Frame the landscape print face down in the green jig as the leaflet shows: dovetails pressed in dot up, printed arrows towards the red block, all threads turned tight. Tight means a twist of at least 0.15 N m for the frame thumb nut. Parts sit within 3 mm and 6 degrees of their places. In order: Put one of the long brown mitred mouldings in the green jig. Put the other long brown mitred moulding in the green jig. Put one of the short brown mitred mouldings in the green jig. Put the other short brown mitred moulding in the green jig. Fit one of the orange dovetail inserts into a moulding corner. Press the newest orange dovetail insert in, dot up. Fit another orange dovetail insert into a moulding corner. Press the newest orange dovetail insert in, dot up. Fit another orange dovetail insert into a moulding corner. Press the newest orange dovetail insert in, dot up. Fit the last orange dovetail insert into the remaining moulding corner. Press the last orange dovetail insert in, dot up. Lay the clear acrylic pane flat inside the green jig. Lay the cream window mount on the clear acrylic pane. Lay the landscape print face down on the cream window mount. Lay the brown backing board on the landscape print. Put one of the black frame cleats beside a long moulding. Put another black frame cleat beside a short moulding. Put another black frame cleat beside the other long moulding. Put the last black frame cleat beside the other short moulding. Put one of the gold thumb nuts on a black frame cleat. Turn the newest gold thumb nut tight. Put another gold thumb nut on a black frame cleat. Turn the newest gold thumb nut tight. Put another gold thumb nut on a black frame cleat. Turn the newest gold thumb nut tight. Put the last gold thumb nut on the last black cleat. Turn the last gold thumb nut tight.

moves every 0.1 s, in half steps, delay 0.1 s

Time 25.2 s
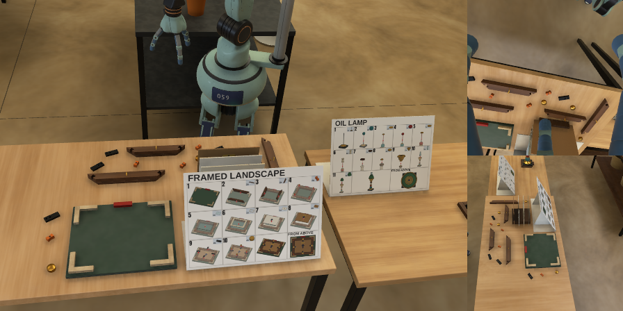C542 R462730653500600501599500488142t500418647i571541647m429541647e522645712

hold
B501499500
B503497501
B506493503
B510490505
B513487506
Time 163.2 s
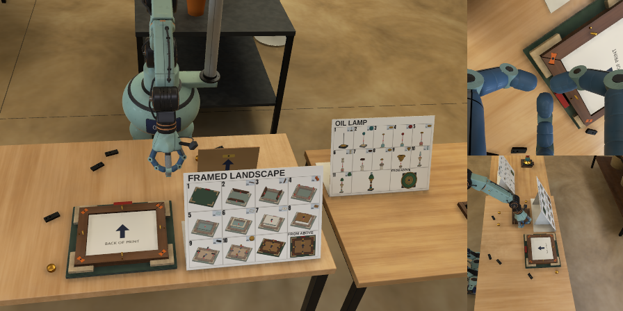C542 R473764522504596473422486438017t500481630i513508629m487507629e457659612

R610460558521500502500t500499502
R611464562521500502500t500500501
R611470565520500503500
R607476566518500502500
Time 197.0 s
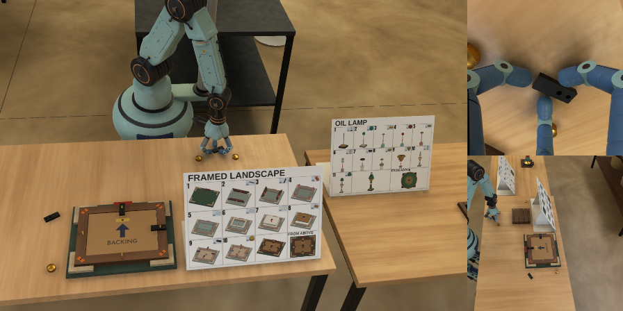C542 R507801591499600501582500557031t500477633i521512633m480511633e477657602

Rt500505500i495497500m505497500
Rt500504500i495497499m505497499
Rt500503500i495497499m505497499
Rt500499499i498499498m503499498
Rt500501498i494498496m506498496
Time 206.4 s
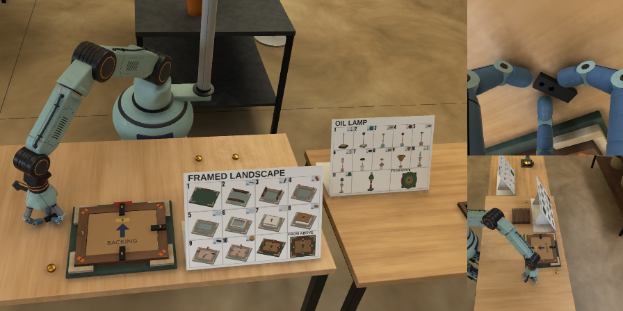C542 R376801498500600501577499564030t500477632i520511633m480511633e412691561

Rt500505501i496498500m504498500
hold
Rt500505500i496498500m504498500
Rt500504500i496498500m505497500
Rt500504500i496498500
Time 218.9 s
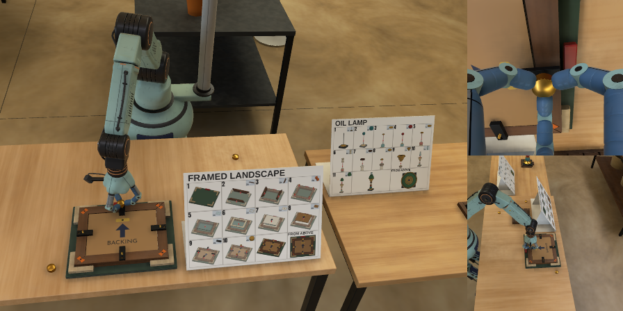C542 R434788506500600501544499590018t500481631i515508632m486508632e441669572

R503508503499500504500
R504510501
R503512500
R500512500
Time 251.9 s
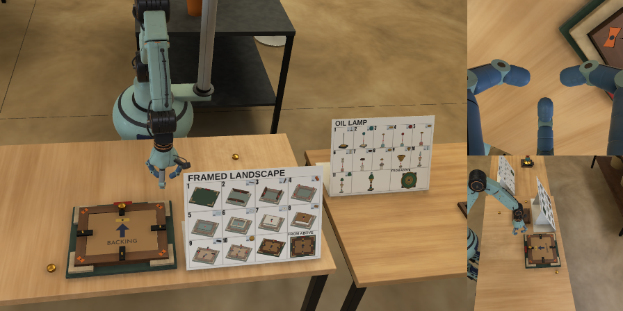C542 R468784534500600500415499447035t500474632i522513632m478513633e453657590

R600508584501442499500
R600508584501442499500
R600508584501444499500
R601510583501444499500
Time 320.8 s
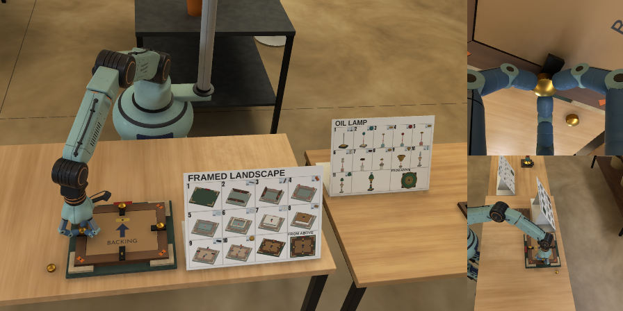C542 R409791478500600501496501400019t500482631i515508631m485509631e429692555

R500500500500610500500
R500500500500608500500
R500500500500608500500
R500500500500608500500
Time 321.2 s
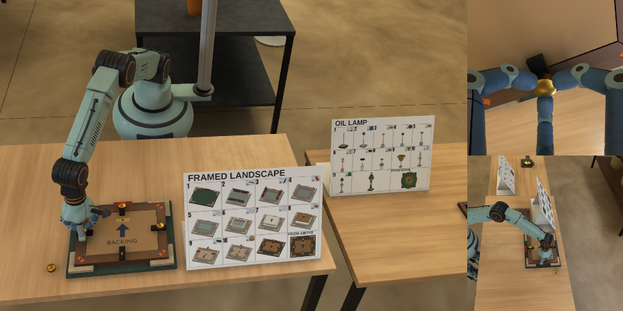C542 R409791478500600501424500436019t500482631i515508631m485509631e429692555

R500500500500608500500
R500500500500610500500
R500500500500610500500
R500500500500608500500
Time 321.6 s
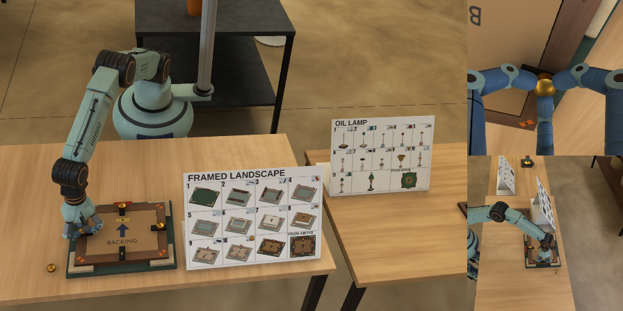C542 R409791478500600501401500513019t500482631i515508631m485509631e429692555

R500500500500608500500
R500500500500608500500
R500500500500606500500
R500500500500604500500t500504498i493497496m506495496
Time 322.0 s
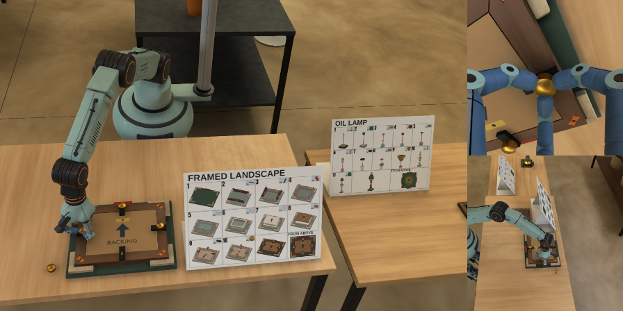C542 R409791478500600501441500581019t500482631i515508631m485509631e429692555

R500500500500588500500t500501499i498499499m502498499
R500500500500560500500t500499500i501500500m499501500
R500500500500510500500t500497500i503502500m498502500
R500500500500462500500
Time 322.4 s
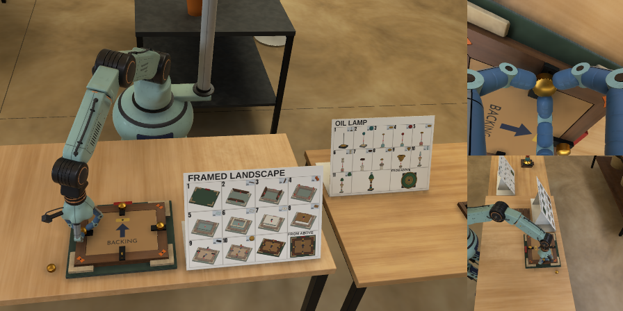C542 R409791478500600500492500600022t500481632i517508631m484509632e429692555

R500500500500422500500
R500500500500396500500t500499500m499501500
R500500500500386500500i501501501m498501501
R500500500500384500500t500499501
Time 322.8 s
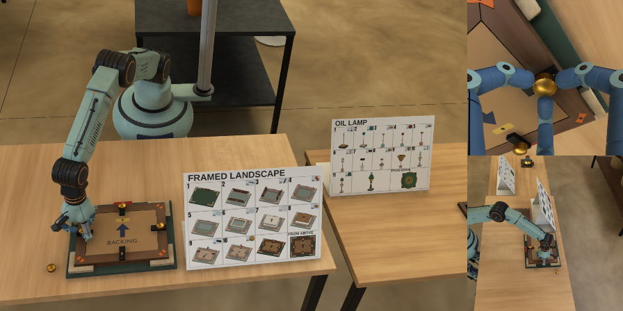C542 R409791478500600501435500576026t500479632i518510631m482511631e429692555

R500500500500384500500t500499501i501501501
R500500500500384500500i501501501
R500500500500384500500m499500500
R500500500500384500500
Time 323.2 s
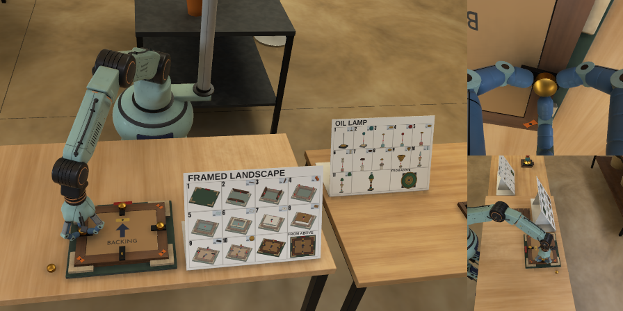C542 R409791478500600501400500498028t500478632i519511632m481511632e429692555

R500500500500384500500
R500500500500384500500
R500500500500384500500
R500500500500384500500
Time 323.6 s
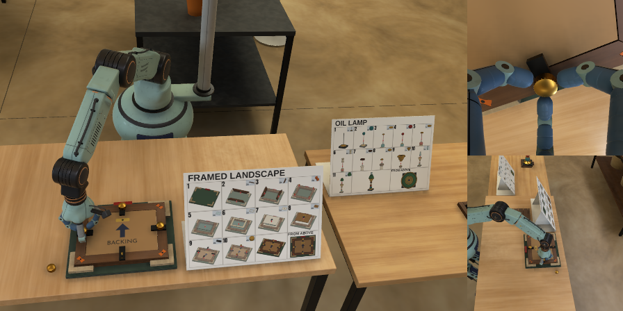C542 R409791479500600501438500422029t500478633i519511632m480511632e429692555

R500500500500384500500
R500500500500384500500
R500500500500384500500
R500500500500384500500
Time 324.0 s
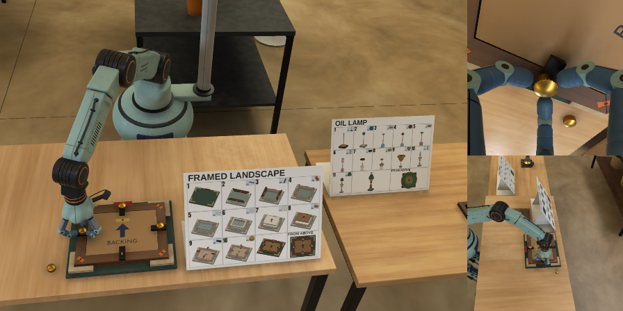C542 R409791479500600500521500402029t500478633i519511632m480511632e429692555

R500500500500384500500
R500500500500386500500
R500500500500384500500
R500500500500384500500
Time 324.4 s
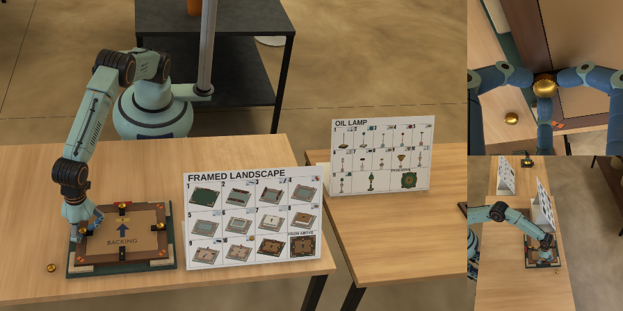C542 R409791479500600500588500453029t500478633i519511632m480511632e429692555

R500500500500384500500
R500500500499384501500
R500500500499384501500
R500498500500388500500t500505500i496498500m504498500
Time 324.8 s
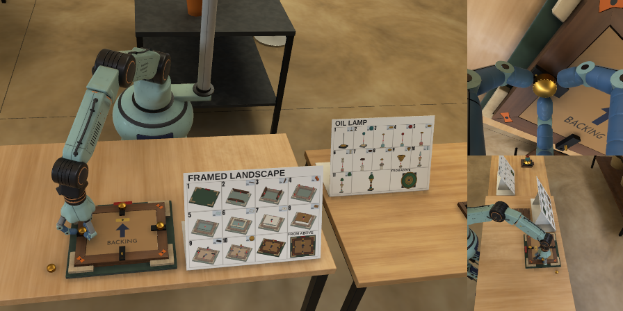C542 R409791478500600500592500539029t500478633i519511632m480511632e429692555

R500500500500410500500
R500500500500436500500i496498500m504498500
R500500500500464500500t500501499i498499499m502499499
Rt500505496i493495494m508496494
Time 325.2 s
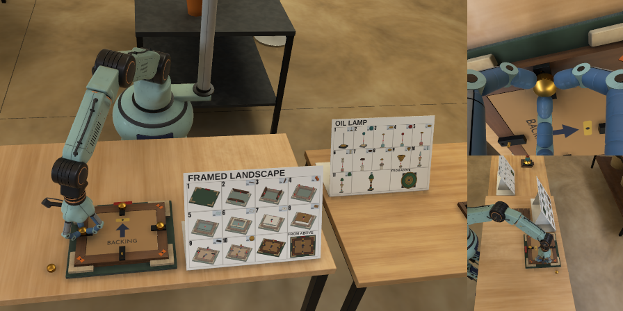C542 R409791478500600501553499585022t500481633i516510633m483509633e429692555

Rt500509493i487492490m514493490
Rt500508495i489493492m512494492
R500498500500502500500t500505497i493496496m508496495
R500498500500516500500i494496496
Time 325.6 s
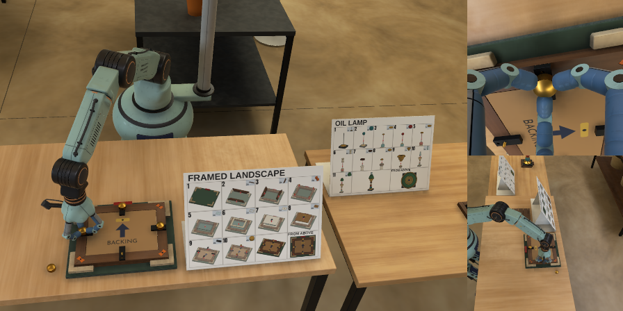C542 R409791478500600501552499585019t500482631i515509631m485508631e429692555

R500498500500536500500m507497495
R500498500500568500500t500504497i494497496m507497496
R500498500500594500500m506496496
R500498500500606500500i493498496
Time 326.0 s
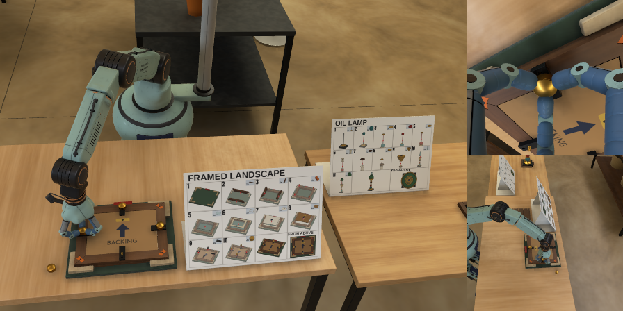C542 R409791478500600501580499560019t500482631i516508631m485509631e429692555

R500500500500608500500t500505497i492497495m507494495
R500500500500608500500t500506496i490496494m508494494
R500498500500608500500m509494494
R500498500500608500500
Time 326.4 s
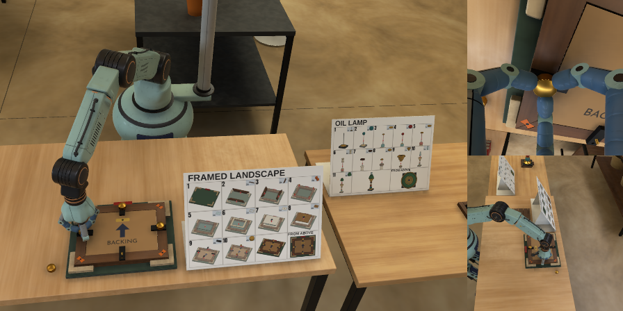C542 R409791478500600500598500483019t500483631i515508631m485509631e429692555

R500498500500608500500
R500498500500608500500t500506497
R500498500501608499500
R500498500501608499500
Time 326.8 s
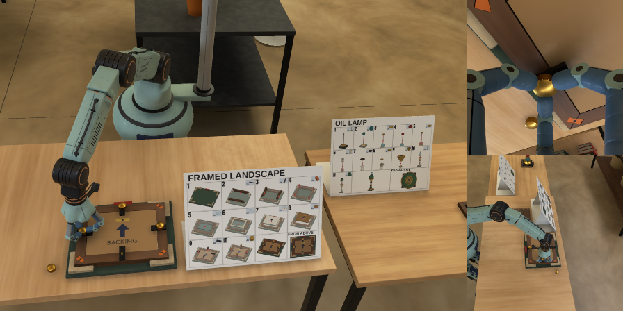C542 R409791478500600500554500416019t500483631i515508631m485509631e429692555

R500500500500608500500
R500500500500610500500
R500498500500610500500
R500500500500606500500i491497495m508494494
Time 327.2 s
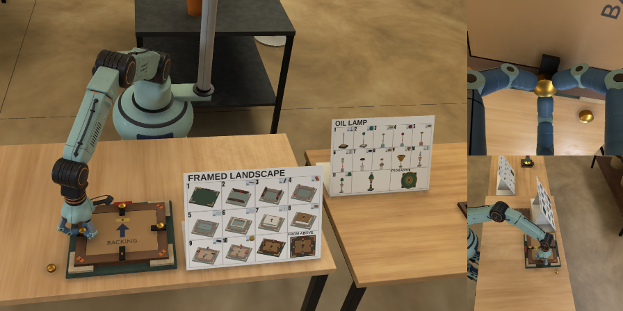C542 R409791478500600501474501403019t500483631i515508631m485509631e429692555

R500500500500606500500
R500500500500608500500
R500500500500610500500
R500500500500610500500
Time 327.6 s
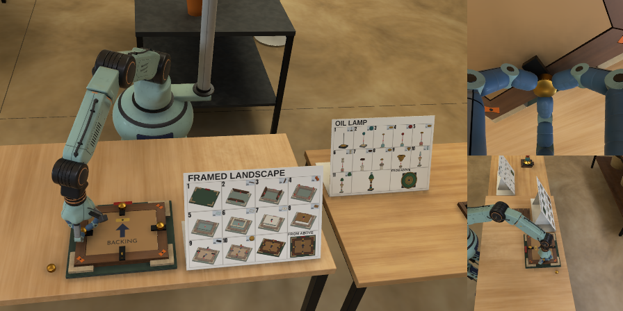C542 R409791478500600501412500453019t500482631i515508631m485509631e429693555

R500500500500608500500
R500500500500608500500
R500500500500608500500
R500500500500608500500
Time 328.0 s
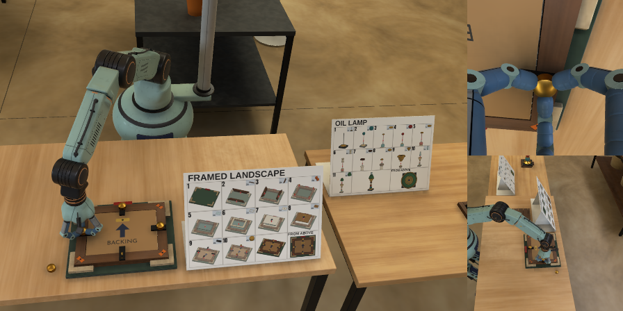C542 R409791478500600501405500532019t500483631i515508631m485509631e429693555

R500500500500610500500
R500498500500610500500
R500498500500606500500t500504498i493498497m506495496
R500500500500588500500t500501499i497499499m502498499
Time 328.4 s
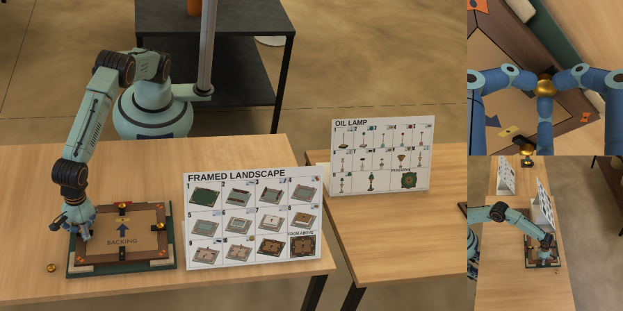C542 R409791478500600501459500591019t500483631i515508631m485509631e429692555

R500500500500560500500t500499500i501500500m499500500
R500500500500510500500t500497500i503501500m497502500
R500500500500460500500t500497500
R500500500500422500500i502501500
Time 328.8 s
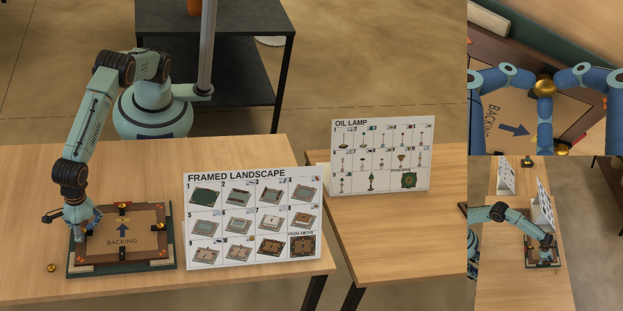C542 R409791478500600500485500599024t500480632i517509632m483510632e428692555

R500500500500396500500i501501500
R500500500500386500500t500499501i501502501m499500501
R500500500500384500500t500499501m499501501
R500500500500384500500i501501501
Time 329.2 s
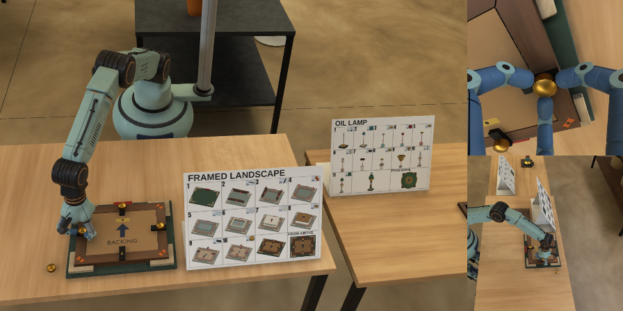C542 R409791478500600501420500560027t500478632i519510632m481511632e429693555

R500500500500384500500
R500500500500384500500
R500500500500384500500
R500500500500386500500
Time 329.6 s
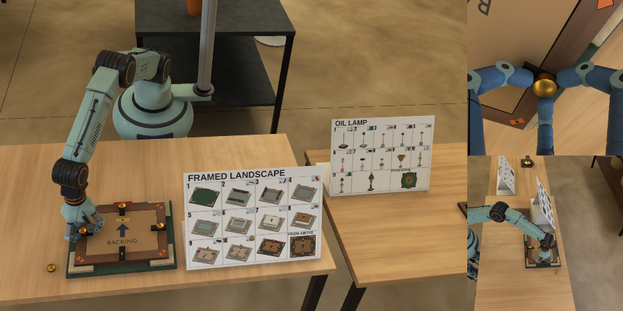C542 R409791478500600501403500476028t500478633i519511633m481511632e429693555

R500500500500384500500
R500500500500384500500
R500500500500384500500
R500500500500384500500
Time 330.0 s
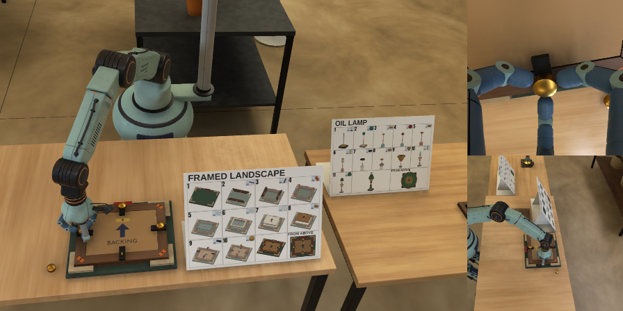C542 R409791478500600500457500410029t500478633i519511633m481511632e429692555

R500500500500384500500
R500500500500384500500
R500500500500386500500
R500500500500384500500
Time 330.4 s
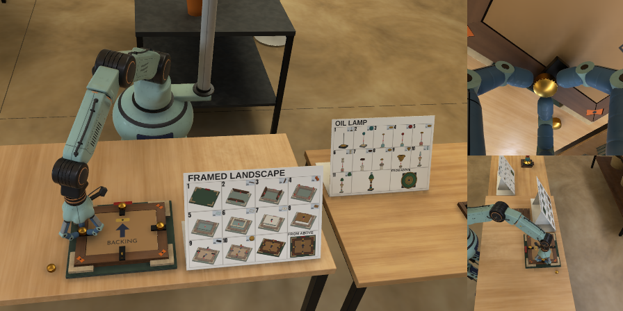C542 R409791478500600500542500409029t500478633i519511633m481511632e429692555

R500500500500384500500
R500500500500386500500
R500500500500386500500
R500500500500384500500
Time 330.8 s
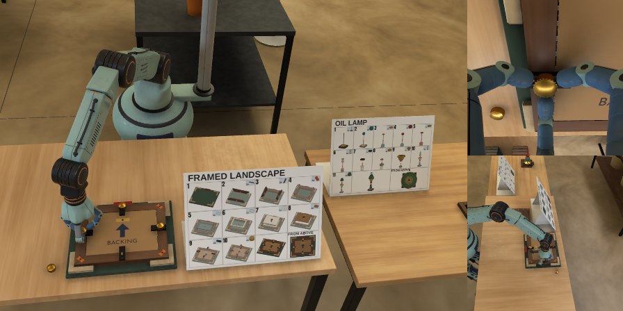C542 R409791478501600500597500474029t500478633i519511633m481511632e428692555

R500500500499384501500
R500500500499384501500
R500500500500388500500t500505500i496498500m504497500
R500500500500408500500
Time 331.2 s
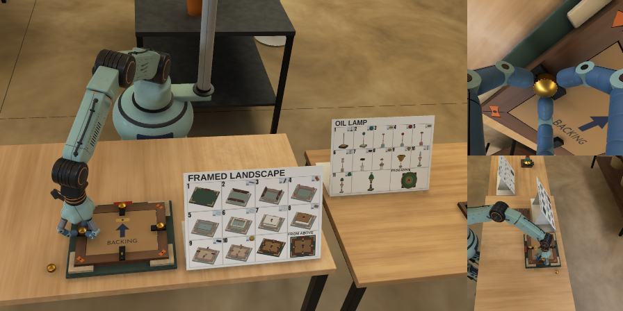C542 R409791478500600500582500558028t500478633i519511633m481511632e429692555

R500500500500434500500t500505500i496498500m504497500
R501500501500464500500t500499500i496497500m501500500
Rt500503497i495496496m506498496
R500500500t500511492i485491488m516492488
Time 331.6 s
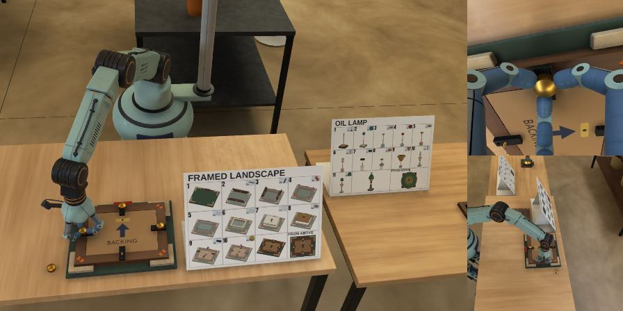C542 R409791478500600501551499586021t500481633i515509633m483509633e428692555

Rt500515490i482490484m519490484
R500498500499504501500i483490486m518490486
R500498500500516500500t500513492
R500498500500536500500
